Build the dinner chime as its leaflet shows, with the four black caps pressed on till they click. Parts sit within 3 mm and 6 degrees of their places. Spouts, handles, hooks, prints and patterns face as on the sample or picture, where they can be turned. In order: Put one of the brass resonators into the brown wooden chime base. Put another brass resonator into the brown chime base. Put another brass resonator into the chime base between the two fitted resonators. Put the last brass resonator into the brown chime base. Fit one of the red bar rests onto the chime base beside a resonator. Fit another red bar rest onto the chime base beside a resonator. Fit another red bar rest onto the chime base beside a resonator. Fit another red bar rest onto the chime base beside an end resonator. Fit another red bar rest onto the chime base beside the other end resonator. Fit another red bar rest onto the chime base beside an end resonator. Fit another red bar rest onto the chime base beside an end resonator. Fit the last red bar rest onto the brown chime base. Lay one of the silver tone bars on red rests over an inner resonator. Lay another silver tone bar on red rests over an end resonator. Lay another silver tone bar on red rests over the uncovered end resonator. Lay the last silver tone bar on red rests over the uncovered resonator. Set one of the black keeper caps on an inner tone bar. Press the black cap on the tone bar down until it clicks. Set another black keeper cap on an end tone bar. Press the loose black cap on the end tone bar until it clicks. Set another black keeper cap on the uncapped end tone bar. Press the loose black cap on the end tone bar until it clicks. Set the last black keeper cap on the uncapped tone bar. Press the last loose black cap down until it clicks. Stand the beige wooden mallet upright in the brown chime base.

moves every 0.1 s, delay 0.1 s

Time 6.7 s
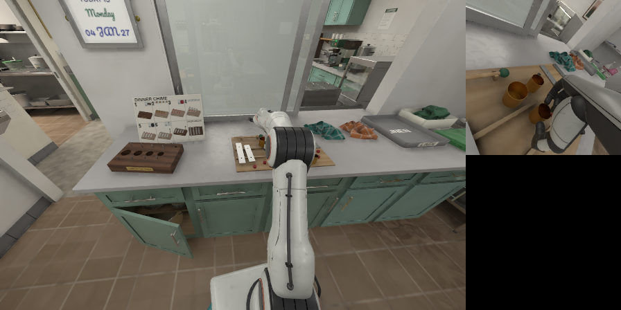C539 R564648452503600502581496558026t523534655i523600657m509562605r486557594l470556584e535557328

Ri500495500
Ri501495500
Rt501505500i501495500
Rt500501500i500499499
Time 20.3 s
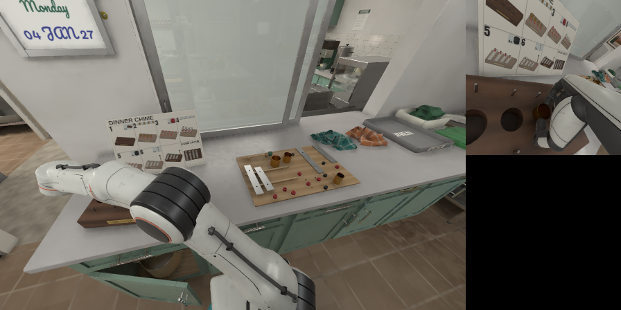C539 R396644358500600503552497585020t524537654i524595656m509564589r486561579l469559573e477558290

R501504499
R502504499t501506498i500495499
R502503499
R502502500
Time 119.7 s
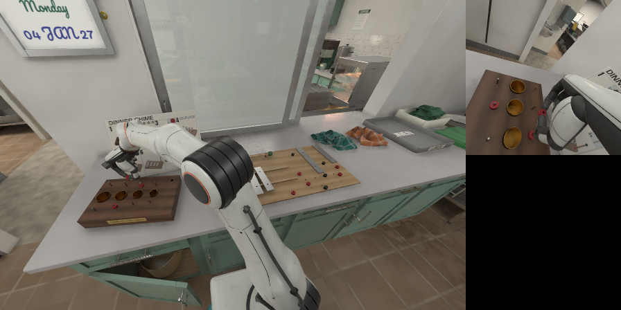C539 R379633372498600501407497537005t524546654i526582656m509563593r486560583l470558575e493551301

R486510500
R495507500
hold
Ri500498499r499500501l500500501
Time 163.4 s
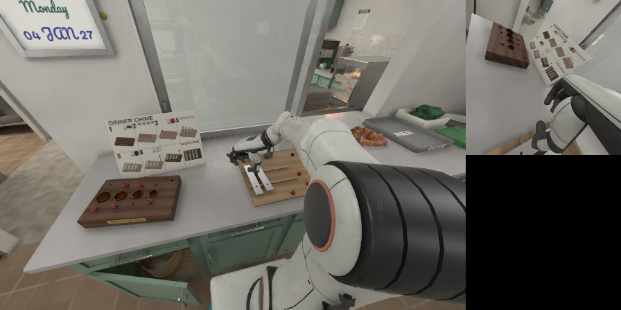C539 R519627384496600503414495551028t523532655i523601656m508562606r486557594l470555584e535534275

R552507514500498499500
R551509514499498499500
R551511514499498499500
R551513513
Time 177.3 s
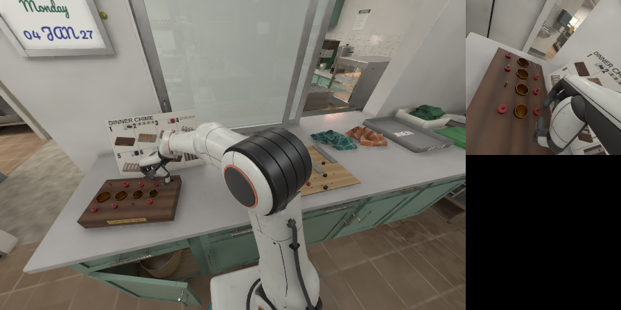C539 R417636374493600503407492536023t524535655i524596656m509562599r486558588l469558578e517538289

R551479503499499499500
R551480503m500500503r500500503l500500502
R552482503499499499500l501500502
R551484502
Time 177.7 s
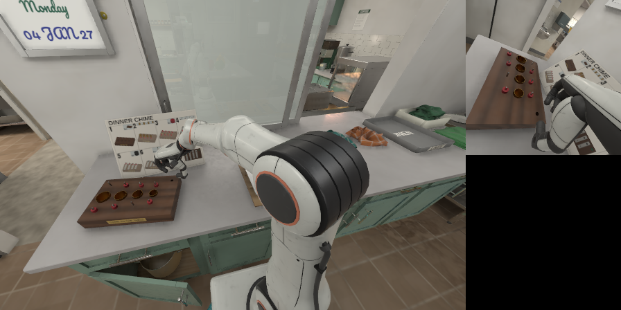C539 R438628375493600503407492536028t523532655i523601657m509562605r486557593l469557582e527535281

R553486503499499499500l501499501
R553488503499498498500l500499501
R554491503
R554493504l501499501
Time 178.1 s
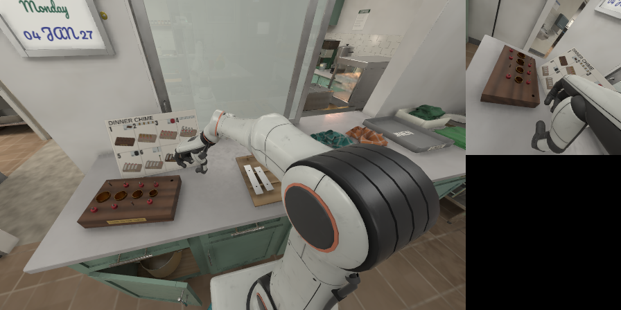C539 R461622376493600503406492534028t523532655i523601657m509562605r486557593l469557583e532534274

R553495503499499499500l501499501
R554497503
R556498504499499498500
R555500504
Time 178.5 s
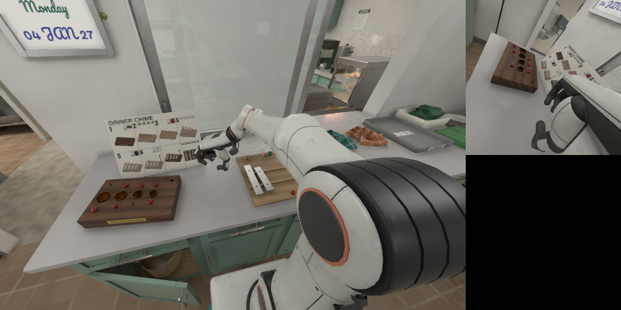C539 R484620378493600503406492533028t523532655i523601657m509562605r486557594l470556584e534534271

R553500503499499498500
R555500503
R553501504499499498500
R554501504
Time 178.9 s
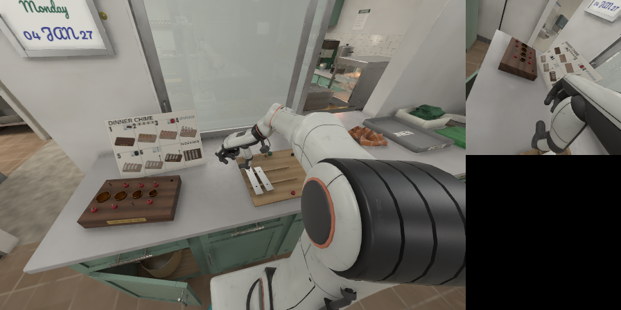C539 R508620380494600503406493532028t523532655i523601657m509562605r486557594l470556584e534534274

R555500504499499498500
R554501503
R554504503499498498500
R554507503
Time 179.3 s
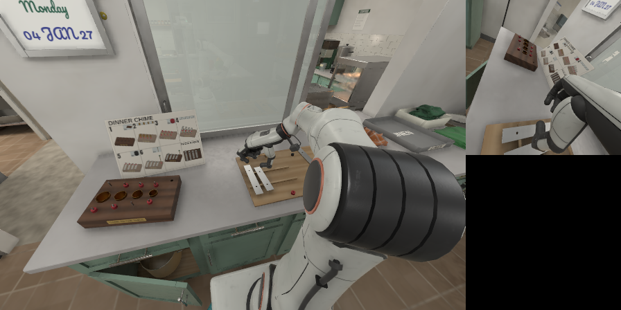C539 R531620381494600503405494531028t523532655i523601657m509562605r486557594l470556584e538535280

R554510504
R553512503
R552515503499499499500
R551519503
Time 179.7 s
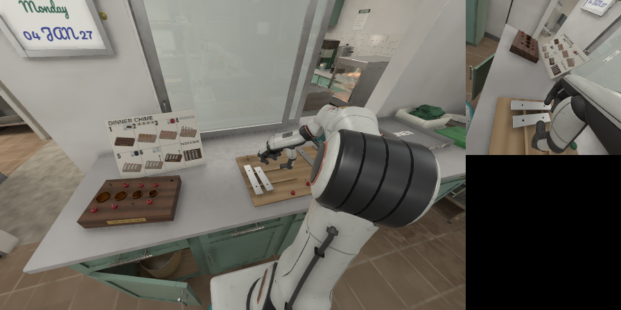C539 R554625383495600502405494530028t523532655i523601657m509562605r486557594l470556584e545538290

R550522503499499498500
R548524502
R547526502500499498500
R547528503
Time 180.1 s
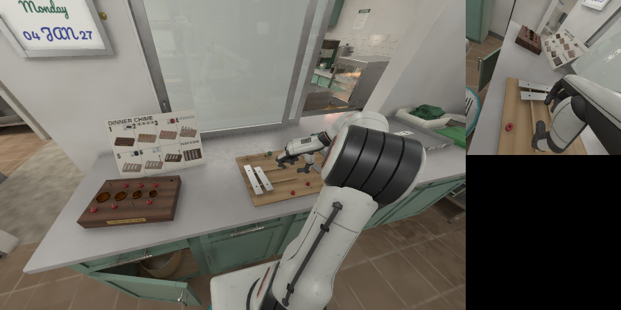C539 R576634384495600501404495529028t523532655i523601657m509562605r486557594l470556584e557543300

R544529502500499499500
R541529502
R532525501
R522520501
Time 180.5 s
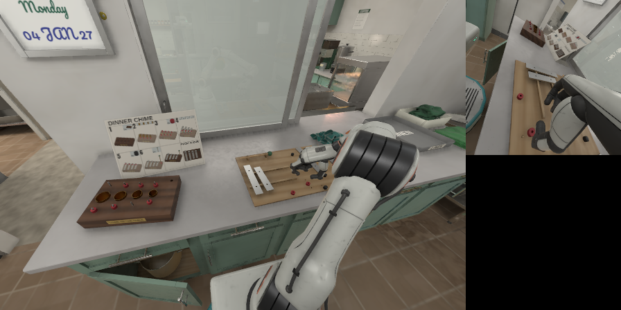C539 R594647386495600501404495527028t523532655i523601657m509562605r486557594l470556584e568552308

R511514500
R502508500
R499503499
hold
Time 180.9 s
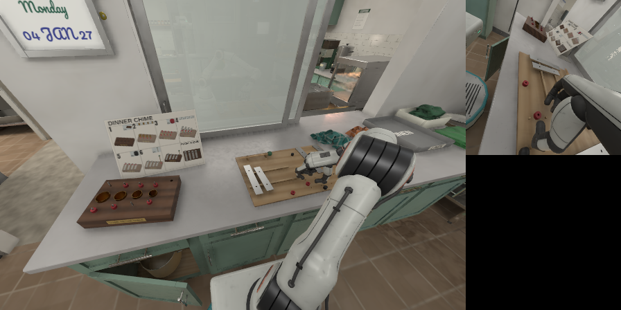C539 R599652386496600501404496527028t523532655i523601657m509562605r486557594l470556584e570554310

hold
hold
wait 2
R498499499
R497499499
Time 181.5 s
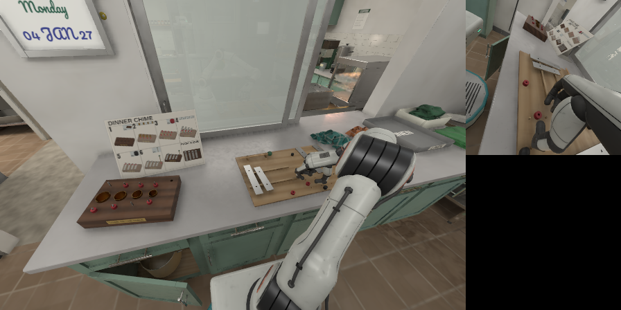C539 R599652386496600501404496527028t523532655i523601657m509562605r486557594l470556584e570553309

hold
hold
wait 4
R499504499t501507500i501496500
R499509499
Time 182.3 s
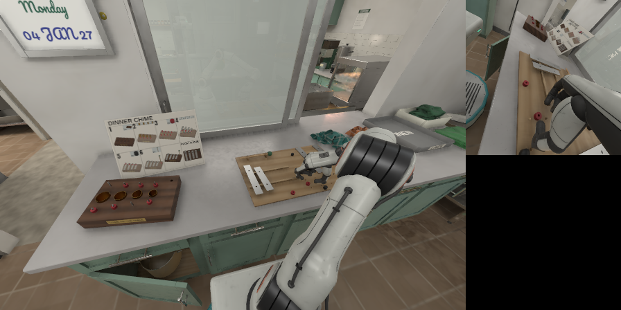C539 R598653386496600501404496527028t523532655i523601657m509562605r486557594l470556584e570553310

R499512499t501506500i501495500
R499512499t500503500i500495500
R500509499i500495500
R500506499t500502500i500495500
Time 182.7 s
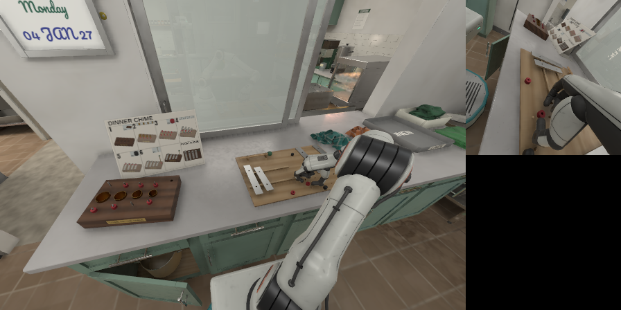C539 R598658386496600501404496527018t524539655i524595657m509562605r486557594l470556584e571555311

R499503499i501495500
Rt500502501i501495500
Rt500503500i500495500
Ri500495500
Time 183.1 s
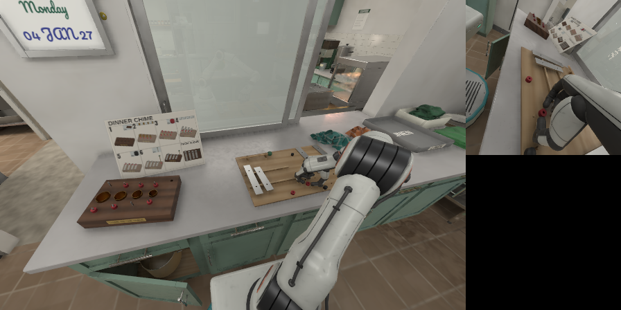C539 R598658386497600501404496528013t524541654i525589656m509562605r486557594l470556584e571555311

Rt500503500i500495500
Rt500503501
Rt500503501i500496501
Rt500504501i500496501
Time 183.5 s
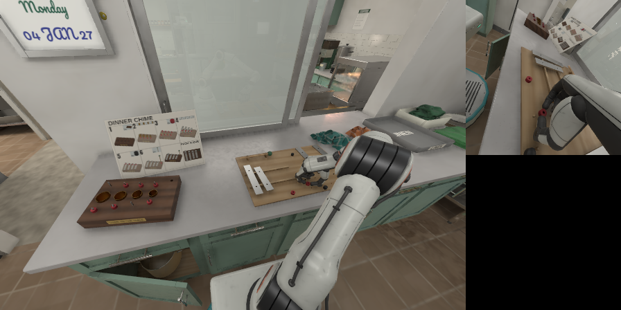C539 R598658386497600501404496527007t524544654i525584656m509562605r486557594l470556584e571555311

Rt500504500i500495500
Rt500500499i500499500
Rt501502498i501497498m500500498r500500498l500500499
Rt501504498i501496497m500499495r500500496l501500496
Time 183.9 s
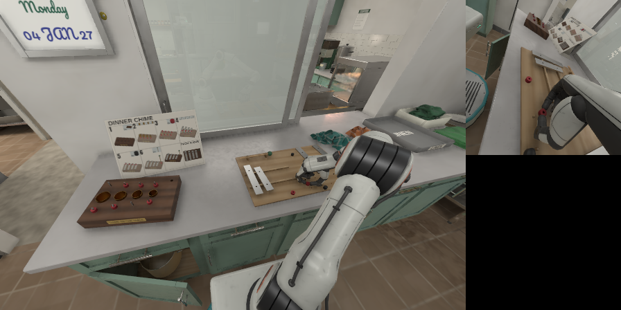C539 R598658386496600501404496528005t524546654i526583656m509562605r486557593l470556584e571555311

Rt501505499i501495498r500500496
Rm500500495r500500496l501501496
R499498499i500496499m500500495r500500496l501501496
R499495499t500503500i500497499r500501496
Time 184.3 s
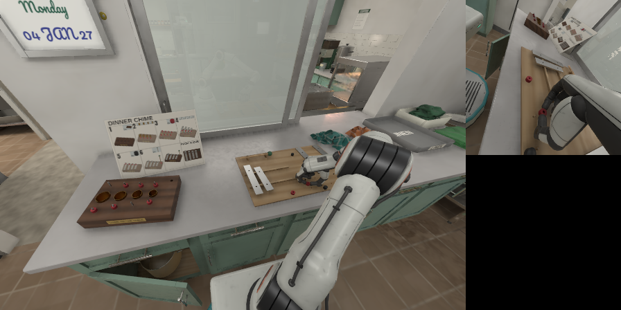C539 R598659386496600501404496527004t524547653i526582656m509561599r486557589l470556580e571555311

R498490499m500500496r500501496l500501497
R496486499t500502499i500498499m500500496r500501496l500501497
R484483499m500501497r499501497
R471481498r499502499
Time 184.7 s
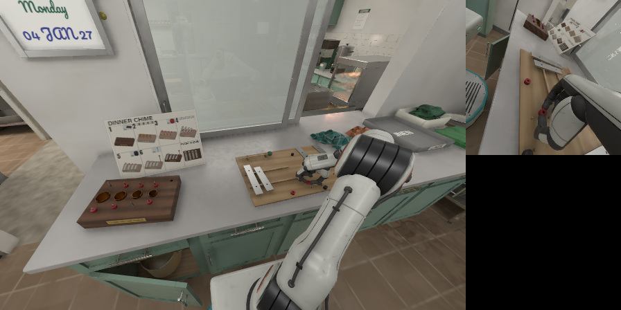C539 R597654386496600501404496527004t524546654i526582656m509561594r486558584l470558576e568552309

R459477497m500501500
R455475497500499500500
R453475497
R452476497
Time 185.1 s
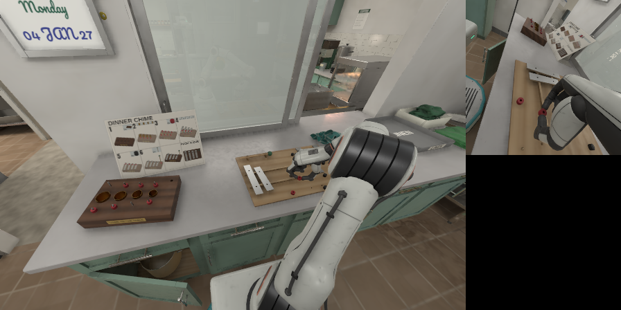C539 R579644385497600501404497527005t524546654i526582656m509562593r486559583l470558575e556544301

R452476497
R451476497
R451477497500499501500
R451479496
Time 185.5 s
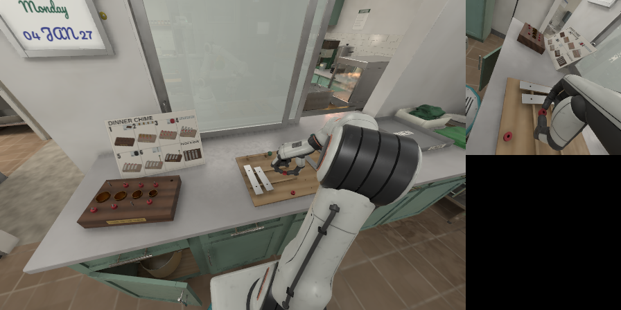C539 R558634384497600501404497526005t524546654i526582656m509562593r486559583l470558575e546538292

R450482497
R449484497500499501500
R448487497
R448489497
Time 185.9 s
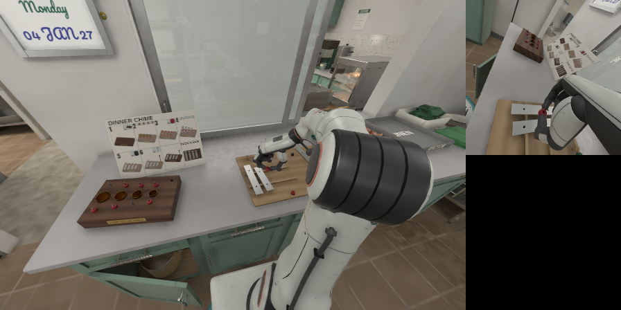C539 R536627382498600501403498525005t524546654i526582656m509562593r486559583l470558575e538536284

R448492496
R448495496
R447497497500499501500
R447499497
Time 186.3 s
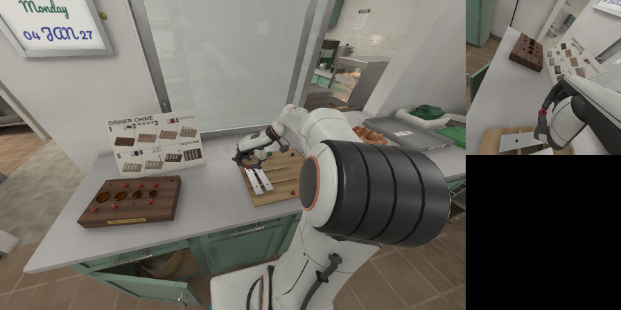C539 R512624381498600501403498525005t524546654i526582656m509562593r486559583l470558575e535535279

R448500497
R448499497
R447499497
R447499498501499502500
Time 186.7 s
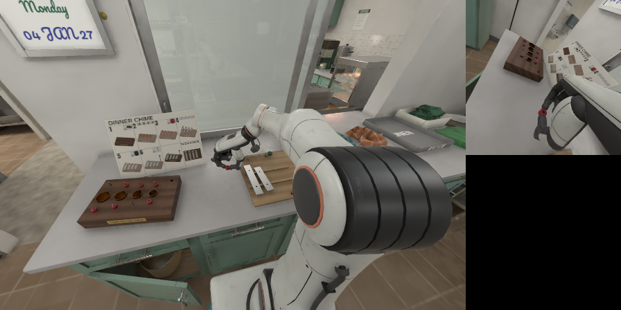C539 R489624379498600500403498524005t524546654i526582656m509562593r486559583l470558575e533535278

R447499498
R448499498
R447500497
R448500497501499501500
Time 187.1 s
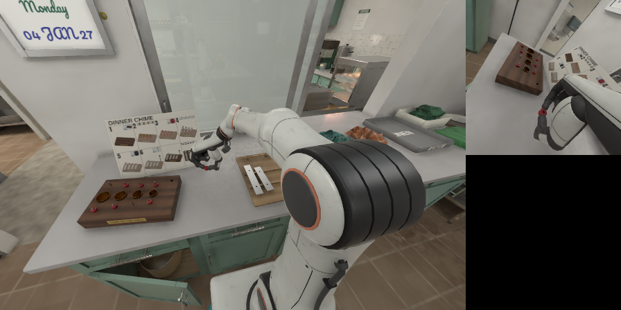C539 R466624378498600500403498523005t524546654i526582656m509562593r486559583l470558575e530535281

R448500497
R449500498
R448500498
R447500498
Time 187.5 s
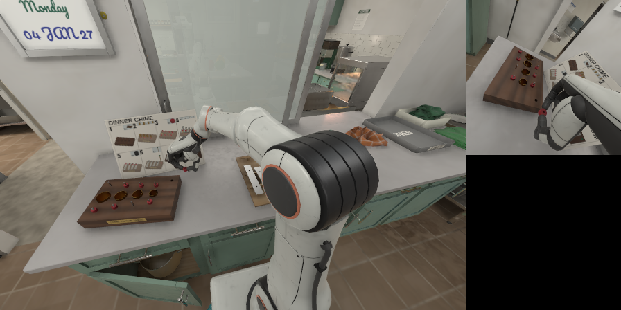C539 R442624377498600500402498522005t524546654i526582656m509562593r486559583l470558575e523537287

R447501497501499502500
R449502497
R448503498
R448504498
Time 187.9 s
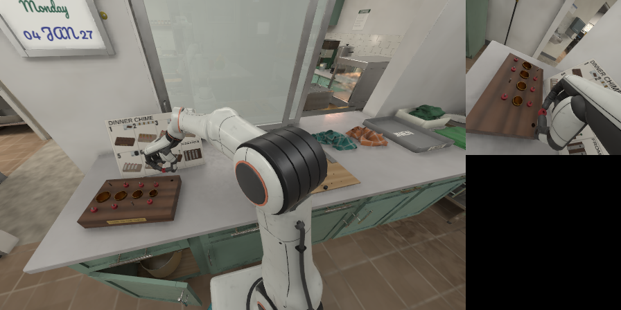C539 R419625375498600500402498521005t524546654i526582656m509562593r486559583l470558575e514541294

R449504498
R448505497501499501500
R448506498
R449507498
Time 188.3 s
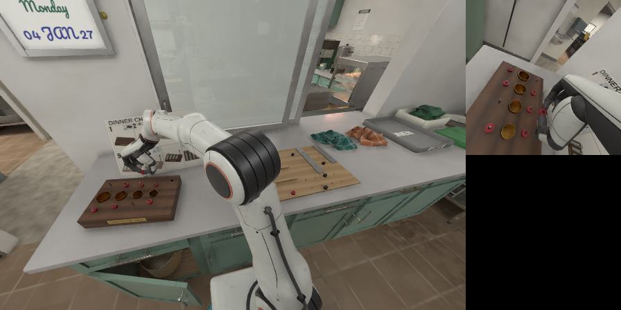C539 R396627374498600500402498520005t524546654i526582656m509562593r486559583l470558575e501548301

R448508498501500502500
R448508497
R450509498501499502500
R452511498
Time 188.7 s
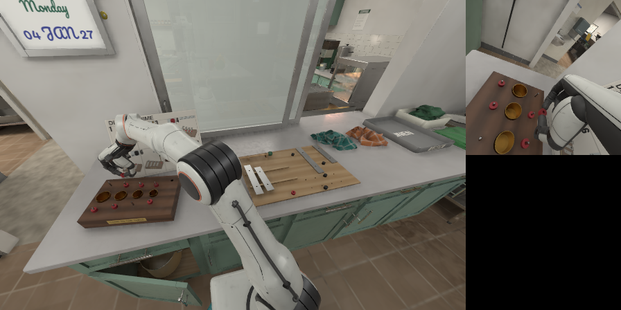C539 R373630373498600501402498520005t524546654i526582656m509562593r486559583l470558575e486560307

R460513499
R471512499
R486509500
R495507500
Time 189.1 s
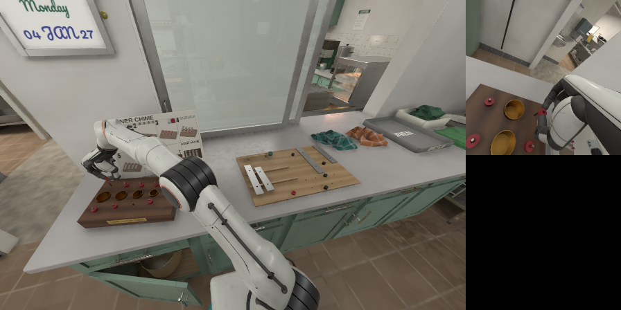C539 R357636372498600501402498519005t524546654i526582656m509562593r486559583l470558575e476571310

R500503501
R501501501
hold
hold
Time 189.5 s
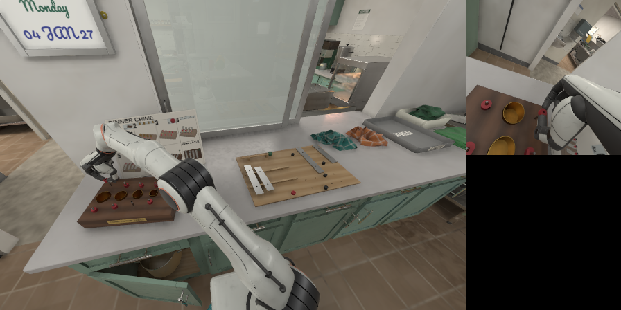C539 R356637372497600501402497519005t524546654i526582656m509562593r486559583l470558575e476571310

hold
R502499499
hold
hold
hold
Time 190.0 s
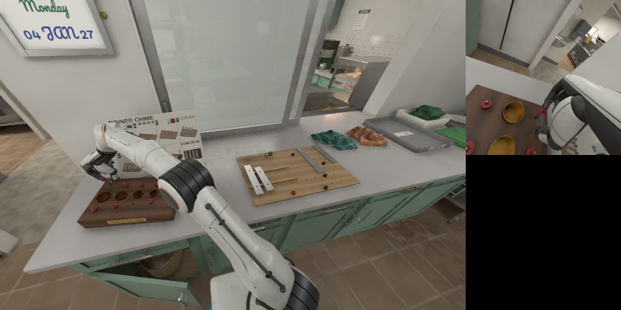C539 R356637372497600501402496519005t524546654i526582656m509562593r486559583l470558575e476570310

hold
hold
hold
R503498499
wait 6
R502499499
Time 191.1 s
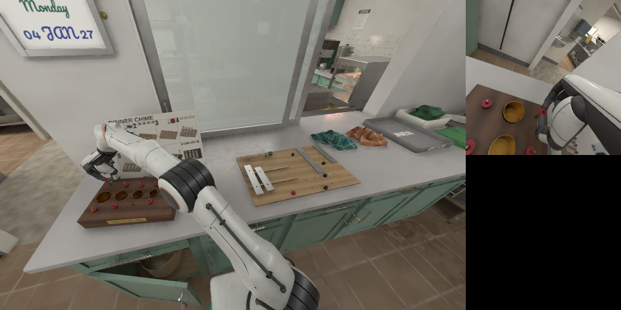C539 R357637372497600501402496519005t524546654i526582656m509562593r486559583l470558575e476570310

R503500499501500502500
R503501500
R501502500
R500504500
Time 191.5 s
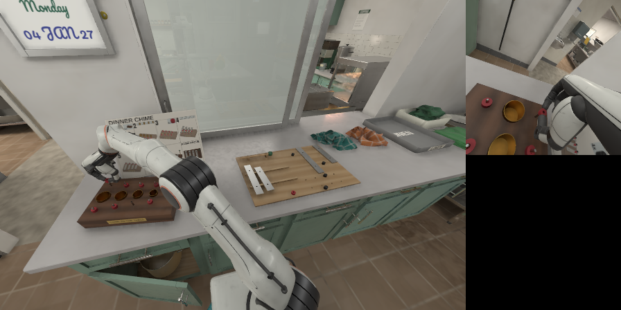C539 R357638373495600502402494519005t524546654i526582656m509562593r486559583l470558575e477569310

R501505499
R502504499
R502503499
R501503499
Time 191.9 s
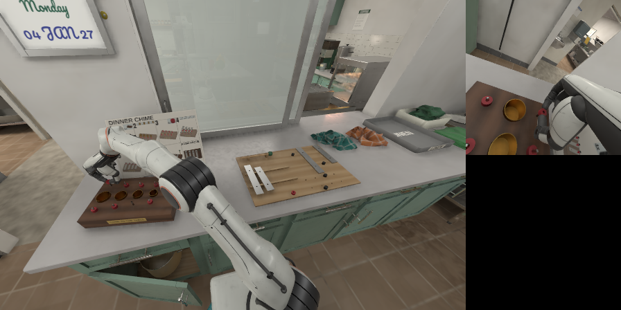C539 R357641372495600502402495519005t525546654i526582656m509562593r486559583l470558575e477569310

R501504499
R501504499
R502504499
R502504499
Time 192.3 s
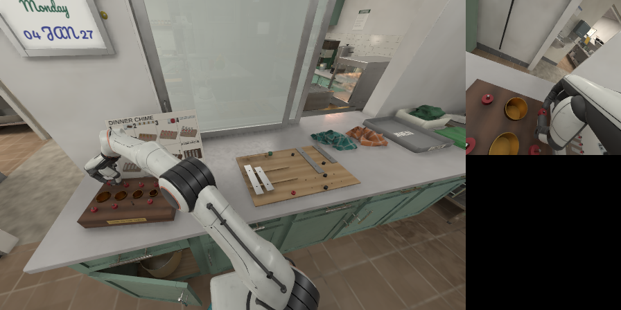C539 R357643372495600502402495519005t525546654i526582656m509562593r486559583l470558575e477569310

R501503499
R501504499
R501504499
R502502500
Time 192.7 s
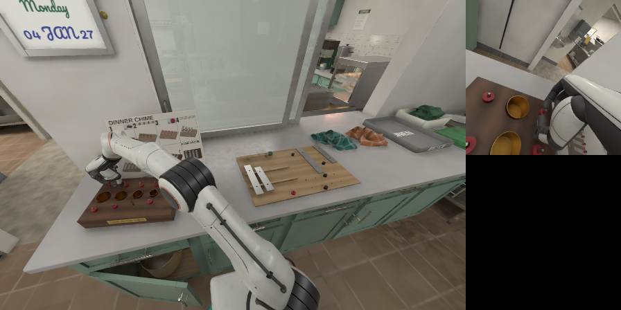C539 R357645372495600502402495519005t524546654i526582656m509562593r486559583l470558575e477570310

hold
R501499499
R501499499
hold
Rt500501500i500499500
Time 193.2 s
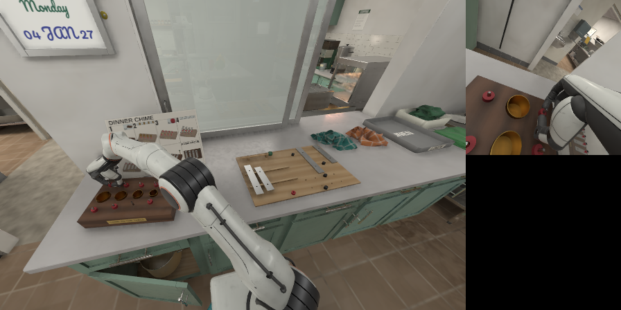C539 R357646372495600502402495519005t525546654i526582656m509562593r486559583l470558575e477570310

R501498499t500500501i500500501l500500501
R501497499t500499500i500501500l500500501
R501497499t500498500i500502500l501500500
R501494499t500497499i500502499l501500499
R502489499t500497500i499503500
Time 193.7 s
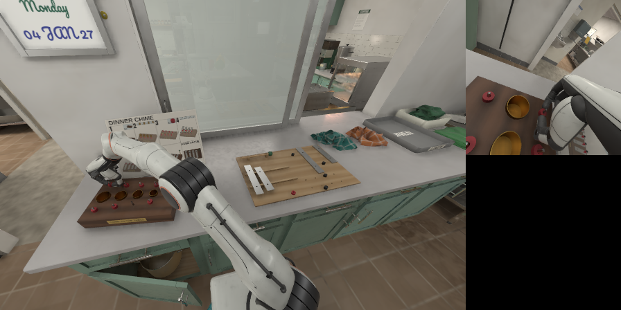C539 R357645372495600502402495519008t524544654i525584656m509562593r486559583l469558575e477570310

R504480499t500492500i499510500m500499505r500499503l500499502
R507469500t499488502i498515500m500499508r500498507
R517465500m500500509l501497505
R533467499t499495500i499507500m500500507r500499506l502497504
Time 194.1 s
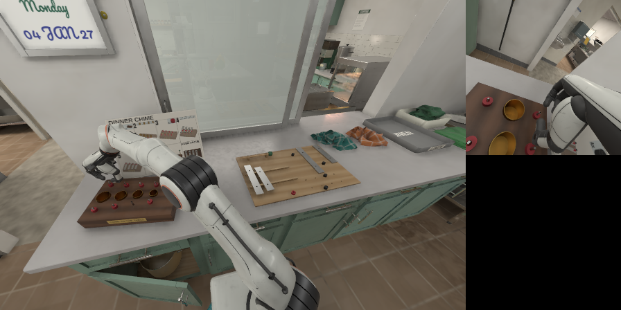C539 R360633373495600502402494519026t524533655i524599656m509561601r486557589l469556578e481565309

R546476499500501500500l501498504
R553484499i500501500r500500503
R554493498m500500501l500500502
R555498499499500499500l500501502
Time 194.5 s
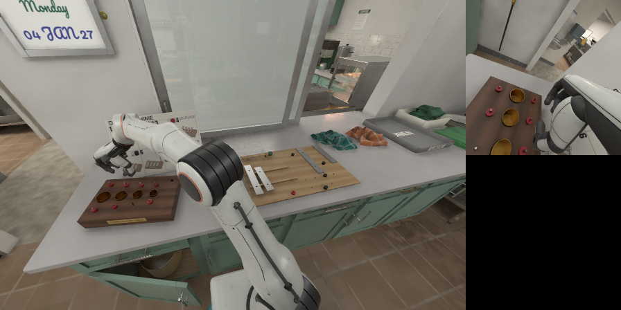C539 R381626372494600503402493520028t523532654i523601656m509561605r486557593l470554582e496550302

R555500499
R556499499499501498500l500501502
R557499499
R554499498
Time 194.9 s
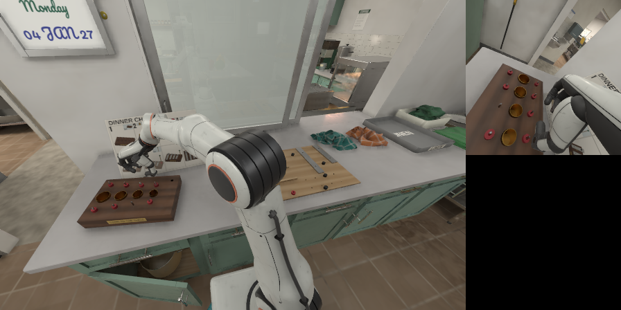C539 R405626372494600503402493521028t523532654i523601656m509561605r486557594l469555584e510542295

R555500498
R555500499499501499500
R556500500
R556499499
